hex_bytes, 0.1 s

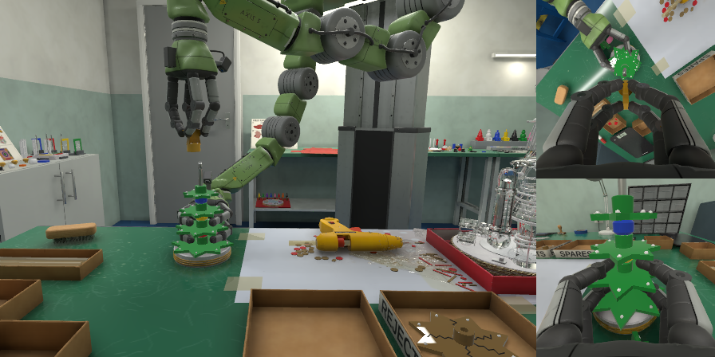R -130 219 620, 5 6 -100, -100 0 -5, 28, tips 18 -22 147, 18 22 147, -18 22 146, -18 -23 146. L -137 19 603, 0 100 0, 74 0 -67, 3, tips 18 9 147, 18 -10 147, -18 -8 146, -18 10 146. Base. Camera 270, 0 18 98, 100 -1 0

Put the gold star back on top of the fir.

800800800800800800C6980080080080080080080080C809800801810800800800800800800FF1800800800800800800800800800800800800800800800
